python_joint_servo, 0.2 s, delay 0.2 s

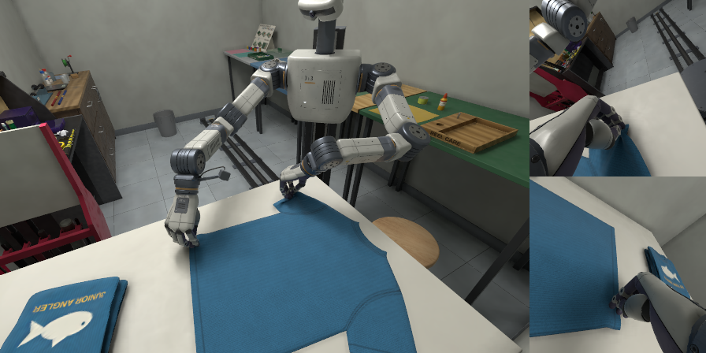R joints 74 13 -39 28 44 -58 -4, 818 -240 818, 1 0 -100, 99 16 1, 0, tips 13 60 119, 22 49 125, 3 47 125, -12 47 122, -27 49 109. L joints 69 18 -67 76 98 -81 -59, 539 -15 815, 0 0 -100, 36 93 0, 0, tips 15 -54 118, 22 -54 124, 4 -53 124, -12 -50 122, -28 -52 109. Torso joints 570. Base. Camera 1197 106 1362, -77 -26 -58, -29 96 -5
right.servo_j([1.295, 0.227, -0.688, 0.495, 0.767, -1.018, -0.074])
right.gripper.move(0.000)
right.move_thumb(0.013, 0.060, 0.119)
right.move_index(0.022, 0.049, 0.125)
right.move_middle(0.003, 0.047, 0.125)
right.move_ring(-0.012, 0.047, 0.122)
right.move_little(-0.027, 0.049, 0.109)
left.servo_j([1.205, 0.316, -1.162, 1.326, 1.711, -1.411, -1.037])
left.gripper.move(0.000)
left.move_thumb(0.015, -0.054, 0.118)
left.move_index(0.022, -0.054, 0.124)
left.move_middle(0.004, -0.053, 0.124)
left.move_ring(-0.012, -0.050, 0.122)
left.move_little(-0.028, -0.052, 0.109)
torso.move(0.570)
base.move(0.000, 0.000, 0.000)

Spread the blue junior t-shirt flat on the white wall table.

right.servo_j([1.297, 0.235, -0.688, 0.520, 0.764, -1.038, -0.061])
right.gripper.move(0.031)
right.move_thumb(0.015, 0.023, 0.125)
right.move_index(0.022, 0.073, 0.126)
right.move_middle(0.003, 0.072, 0.126)
right.move_ring(-0.013, 0.075, 0.122)
right.move_little(-0.028, 0.076, 0.110)
left.servo_j([1.204, 0.315, -1.163, 1.324, 1.710, -1.410, -1.039])
left.move_thumb(0.021, -0.079, 0.101)
left.move_index(0.019, -0.035, 0.115)
left.move_middle(0.005, -0.043, 0.119)
left.move_ring(-0.012, -0.051, 0.122)
left.move_little(-0.027, -0.052, 0.109)
